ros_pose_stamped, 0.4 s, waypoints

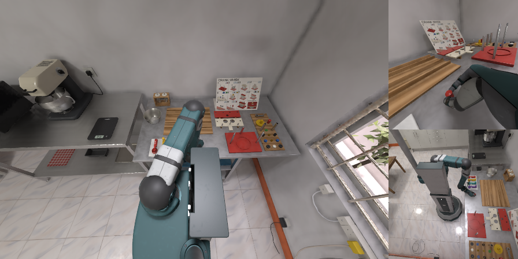R -71 -453 31, 31 -67 -67, -91 -42 0, 7, tips 15 30 124, 16 60 126, 6 44 66. Base. Head -90 53. Camera -60 99 922, 0 -60 -80, -100 0 0
pose: {position: {x: -0.0707, y: -0.4535, z: 0.0306}, orientation: {x: 0.772, y: -0.491, z: 0.341, w: 0.217}}
gripper: {position: 0.0068}
thumb: {thumb_x: 0.0152, thumb_y: 0.0303, thumb_z: 0.1241}
index: {index_x: 0.0160, index_y: 0.0603, index_z: 0.1258}
middle: {middle_x: 0.0061, middle_y: 0.0441, middle_z: 0.0663}
base: {forward: 0.0000, left: 0.0000, turn_left: 0.000}
head: {pan: -1.572, tilt: 0.925}

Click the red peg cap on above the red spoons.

pose: {position: {x: -0.0707, y: -0.4530, z: 0.0170}, orientation: {x: 0.772, y: -0.491, z: 0.340, w: 0.217}}
gripper: {position: 0.0000}
thumb: {thumb_x: 0.0163, thumb_y: 0.0355, thumb_z: 0.1226}
index: {index_x: 0.0159, index_y: 0.0554, index_z: 0.1244}
middle: {middle_x: 0.0061, middle_y: 0.0440, middle_z: 0.0665}
base: {forward: 0.0002, left: 0.0000, turn_left: -0.001}
